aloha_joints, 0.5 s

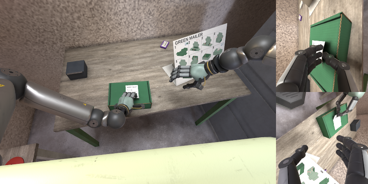R joints 97 77 -111 119 -45 11 64, 480 -254 1019, 22 54 -81, 30 75 58, 80, tips 0 -49 145, 23 48 147, 0 48 147, -23 48 146. L joints 73 25 -132 119 26 -69 100, 474 -9 908, 73 -30 -62, -64 2 -77, 0, tips 0 9 145, 23 -6 146, 0 -6 147, -23 -6 146. Torso joints 829. Base. Head -6 58. Camera 123 -9 1540, 52 -5 -85, -10 -99 0
[1.268, 0.438, -2.301, 2.074, 0.459, -1.210, 1.754, 0.00, 0.000, 0.009, 0.145, 0.023, -0.006, 0.146, 0.000, -0.006, 0.147, -0.023, -0.006, 0.146, 1.694, 1.348, -1.946, 2.072, -0.780, 0.186, 1.115, 0.63, 0.000, -0.049, 0.145, 0.023, 0.048, 0.147, 0.000, 0.048, 0.147, -0.023, 0.048, 0.146, 0.829, 0.000, 0.000, 0.000, -0.100, 1.018]

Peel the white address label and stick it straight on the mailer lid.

[1.194, 0.502, -2.163, 2.083, 0.302, -1.188, 1.778, 0.00, 0.000, 0.008, 0.145, 0.023, -0.006, 0.146, 0.000, -0.004, 0.146, -0.023, -0.006, 0.146, 1.695, 1.348, -1.945, 2.074, -0.780, 0.185, 1.117, 0.64, 0.000, -0.049, 0.145, 0.023, 0.048, 0.147, 0.000, 0.048, 0.147, -0.023, 0.048, 0.146, 0.829, 0.000, 0.000, 0.000, -0.103, 1.018]
